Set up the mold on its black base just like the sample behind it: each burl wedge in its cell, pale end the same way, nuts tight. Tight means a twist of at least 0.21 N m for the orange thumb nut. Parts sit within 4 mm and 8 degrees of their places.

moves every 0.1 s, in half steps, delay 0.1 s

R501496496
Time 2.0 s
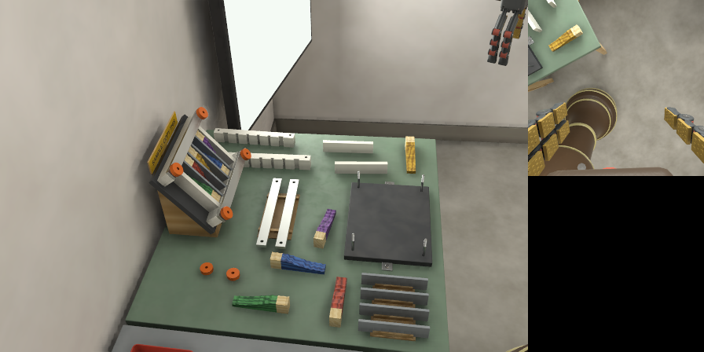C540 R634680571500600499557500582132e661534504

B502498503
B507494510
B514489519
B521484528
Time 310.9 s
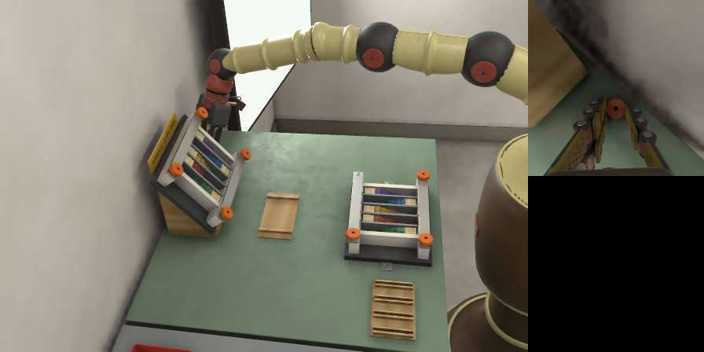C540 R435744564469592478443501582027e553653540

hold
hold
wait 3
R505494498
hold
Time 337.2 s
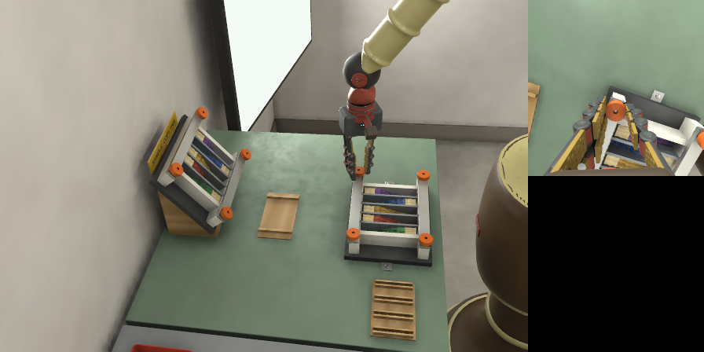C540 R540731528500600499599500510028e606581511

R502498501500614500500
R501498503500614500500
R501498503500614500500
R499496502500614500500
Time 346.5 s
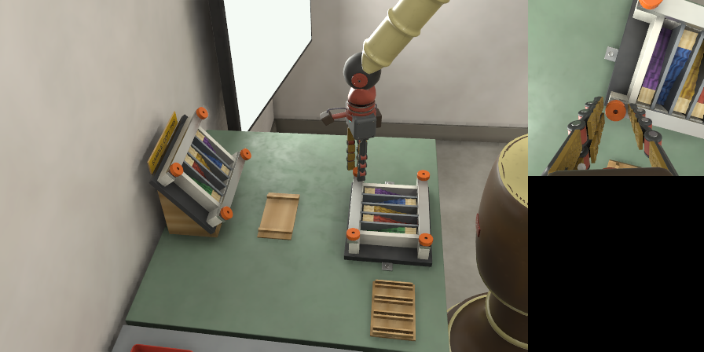C540 R540731527499600500534500406037e606581511

R502498501500386500500
R504498501500386500500
R502496501502386501500
R502496501500386500500
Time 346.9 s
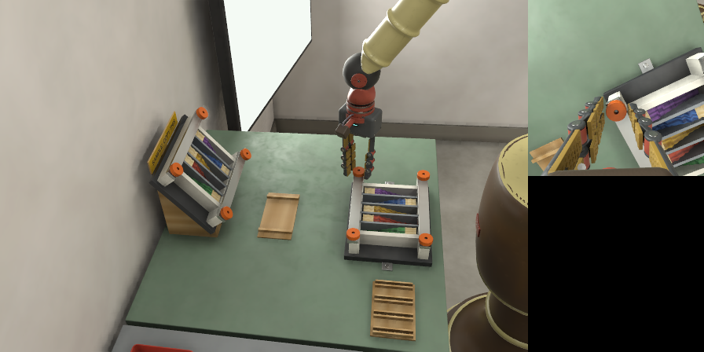C540 R540731527499600499593500462037e605581511

R502496501500386500500
R501498503500386500500
R501498503499386502500
R501498503500386500500
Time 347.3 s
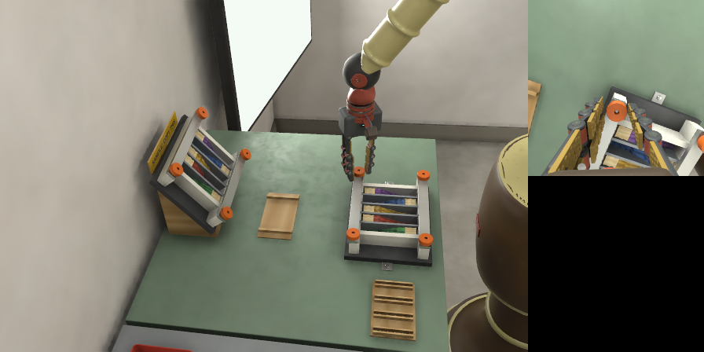C540 R540731528500600499590501543037e605582511

R503496503500386500500
R502496501500386500500
R502496501500386500500
R502498501502386501500
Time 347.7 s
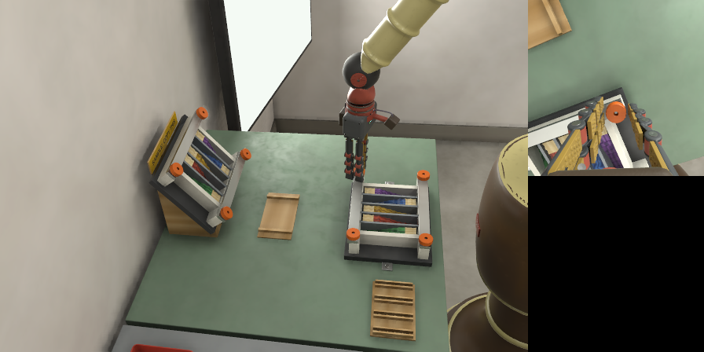C540 R540731529500600499529501596037e605582511

R502498501499386502500
R504498501500386500500
R504498501500386500500
R502498501500386500500
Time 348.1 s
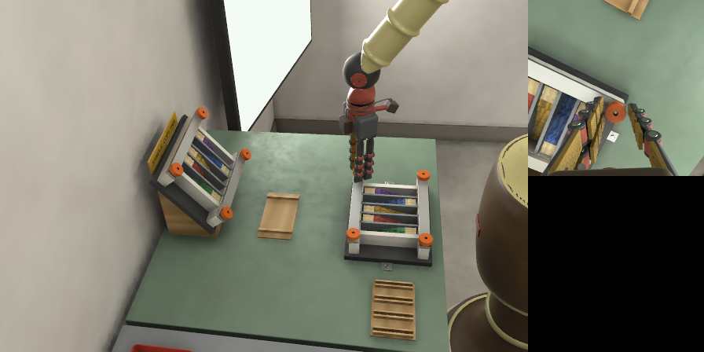C540 R539731529501600500449501586037e605582511

R500496500499386502500
R500494500501386503500
R503496499502386501500
R504498500500386500500
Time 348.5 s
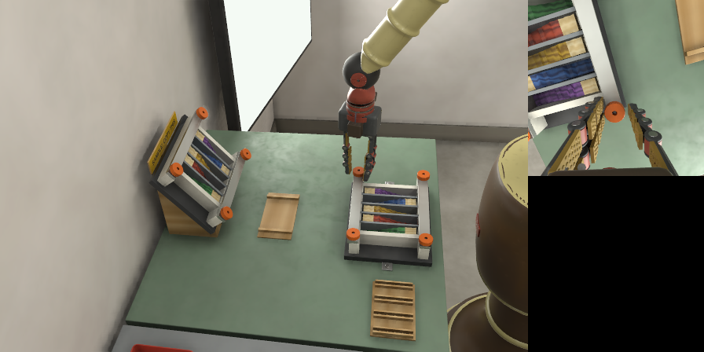C540 R539731528500600500402500520037e606581511

R502498501500386500500
R502496501500386500500
R502496501500386500500
R504498501499392502487
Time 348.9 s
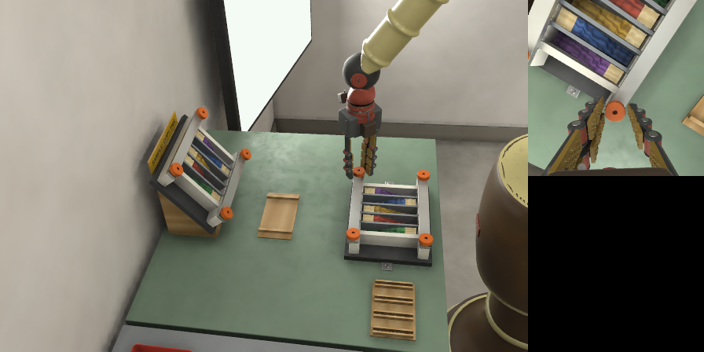C540 R539731528500600501419500441037e605582511

R502498501499424502500
R503496499500458500500
R503496499500482500500
hold
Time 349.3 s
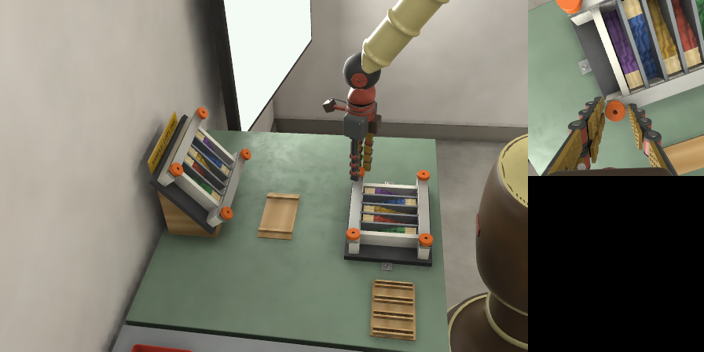C540 R539731527500600500456500410030e606581511

hold
hold
R500496500500500500494
hold
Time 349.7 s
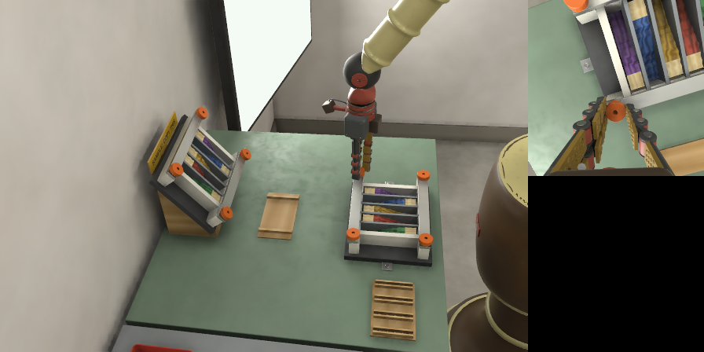C540 R539731527499600500457500410028e606581511

hold
R500496500500548500500
R502496501500594500500
R502496501500614500500
